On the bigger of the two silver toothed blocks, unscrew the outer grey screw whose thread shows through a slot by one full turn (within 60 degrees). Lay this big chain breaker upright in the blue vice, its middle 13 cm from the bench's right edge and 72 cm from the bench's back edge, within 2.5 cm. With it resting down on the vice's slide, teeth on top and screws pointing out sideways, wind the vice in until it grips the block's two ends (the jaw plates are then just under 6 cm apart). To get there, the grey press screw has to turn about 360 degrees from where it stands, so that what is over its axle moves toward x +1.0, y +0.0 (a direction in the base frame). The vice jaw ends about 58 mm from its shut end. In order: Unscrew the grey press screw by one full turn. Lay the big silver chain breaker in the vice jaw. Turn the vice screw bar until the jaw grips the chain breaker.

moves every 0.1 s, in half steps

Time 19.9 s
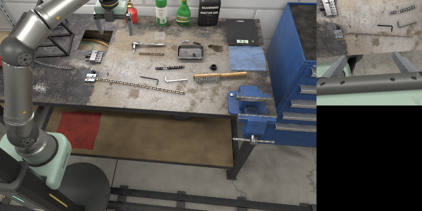C555 R452664454500600500599500489110e386632398

hold
R485524519
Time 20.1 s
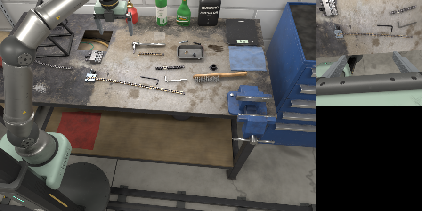C555 R451665455500600500599500489110e386632398

R461562548
R444586568
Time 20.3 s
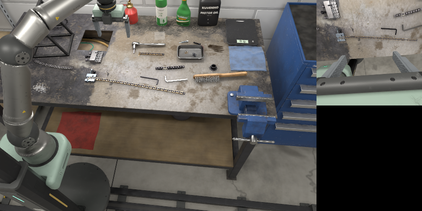C555 R446673461500600500599500489110e384631398

R441590572
R441590570
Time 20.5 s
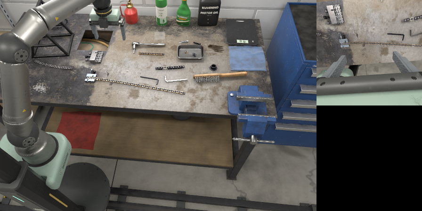C555 R441681467500600500599500489110e382631400

R441592570
R443592570
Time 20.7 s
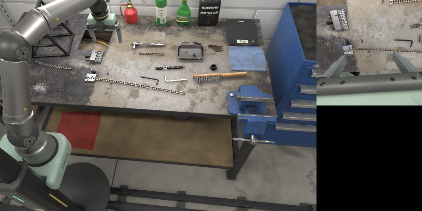C555 R435691475500600499599500489110e381631402

R443590570502498500500
R443590570
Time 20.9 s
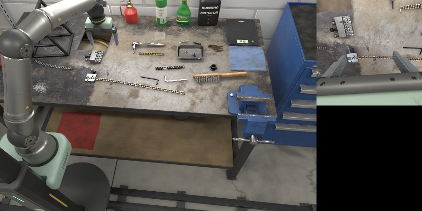C555 R427704485500600500599500490110e381633406

R442588568
R445586565
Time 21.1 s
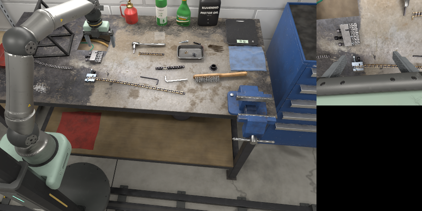C555 R422711490500600500599500490110e382635411

R452578558
R458574553
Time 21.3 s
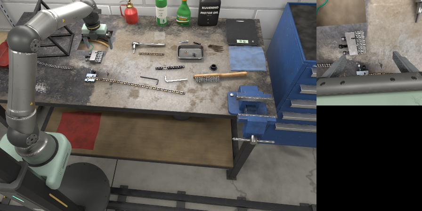C555 R415722498500600500599500490110e382638417

R459568549
R471548534
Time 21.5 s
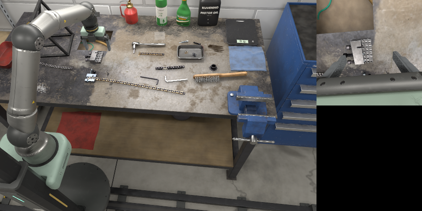C555 R411729503500600500600500490110e382641422

R488520514
hold
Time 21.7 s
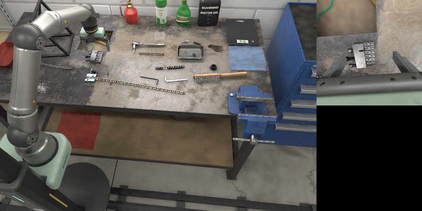C555 R410731504500600500599500490110e382642424

hold
R500502500
R502516499
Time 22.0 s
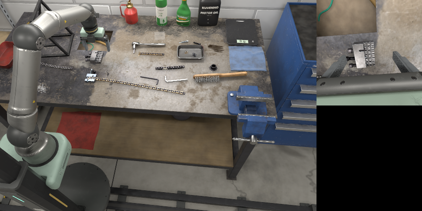C555 R410731504500600500599500490110e382642423

R507530498
R506530500
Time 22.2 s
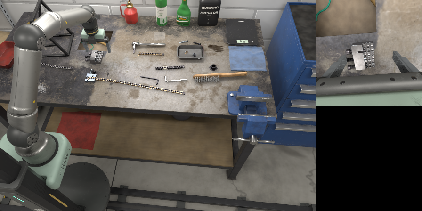C555 R411734504500600500599500490110e383642424

R500522500
R498520500
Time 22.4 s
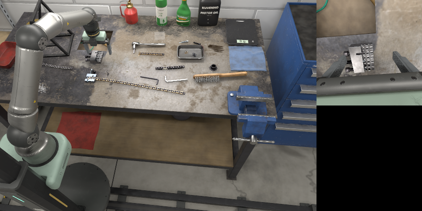C555 R411737504500600500599500490110e384643425

R500518500
R502512507
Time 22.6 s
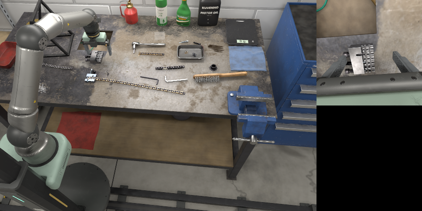C555 R411738504499600501599501490110e384643425

R502512515
R503510519
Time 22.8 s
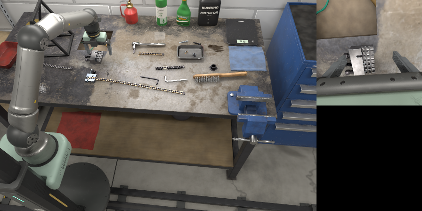C555 R411738505498600501600502490110e385644426

R503510519
R503502513499500496500
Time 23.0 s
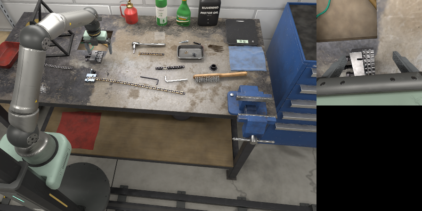C555 R411738507498600500600502490110e385646428

R501494502
R500494485
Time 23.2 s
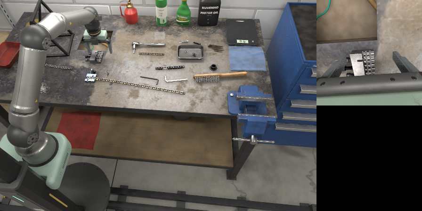C555 R411737508499600500600501491110e385646428

R499496473
R499506479
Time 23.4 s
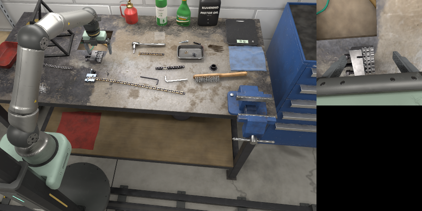C555 R411737505500600500600500490110e384644426

R500514494
R500512506
